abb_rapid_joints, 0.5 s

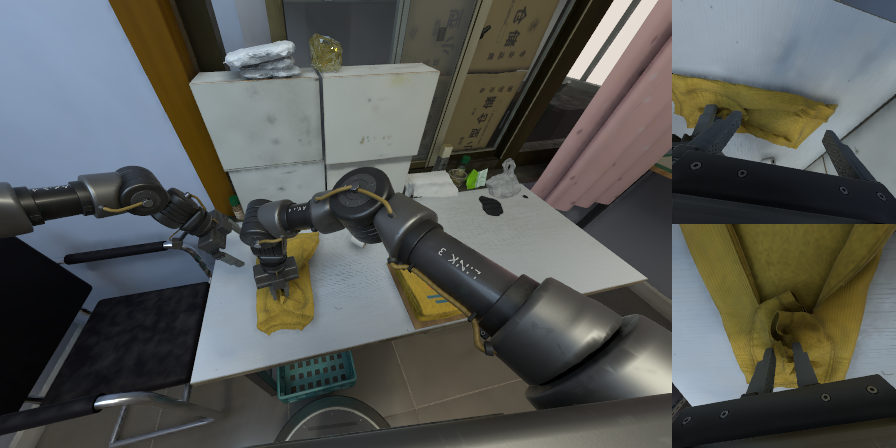R joints 87 -23 -120 58 -62 21 -20, 464 126 29, -14 4 -99, 26 -96 -8, 24. L joints 96 43 -115 94 -44 11 61, 584 243 116, 15 -41 -90, 99 14 9, 110. Torso joints 701. Base. Camera 131 -7 649, 70 -7 -71, -9 -100 0
T_ROB_R: MoveAbsJ [87.1,-23.3,-119.7,57.9,-62.3,20.7,-20.3], vmax, fine, tool0;
T_ROB_R: g_MoveTo 23.8;
T_ROB_L: MoveAbsJ [96.3,42.7,-115.1,94.1,-44.2,11.2,61.0], vmax, fine, tool0;
T_ROB_L: g_MoveTo 110.0;
Set_torso [701.3];
Set_base [0.0,0.0,0.0];

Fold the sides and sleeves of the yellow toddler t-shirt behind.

T_ROB_R: MoveAbsJ [89.6,-19.8,-115.4,65.0,-62.4,16.6,-16.2], vmax, fine, tool0;
T_ROB_R: g_MoveTo 25.6;
